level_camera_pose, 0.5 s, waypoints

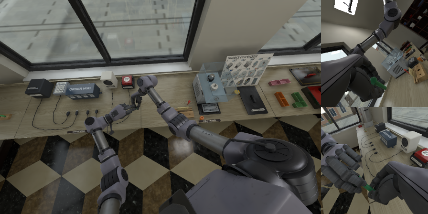R -174 705 296, -7 68 -73, -85 34 40, 6, tips 15 33 125, 21 54 126, 5 55 125, -12 43 56, -28 40 51. L -193 680 265, 53 67 52, -65 72 -26, 34, tips 15 -22 125, 23 -72 125, 5 -72 125, -11 -40 66, -27 -38 60. Base. Camera 942, 0 92 39, 100 0 0
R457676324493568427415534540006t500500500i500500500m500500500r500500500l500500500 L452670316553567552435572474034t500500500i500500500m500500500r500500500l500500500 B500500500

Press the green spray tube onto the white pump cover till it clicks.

R457676324493568427415534540000t502519494i499488496m500493497 L452670316553567552435572474017t500491500i500510500m500510500l500501500
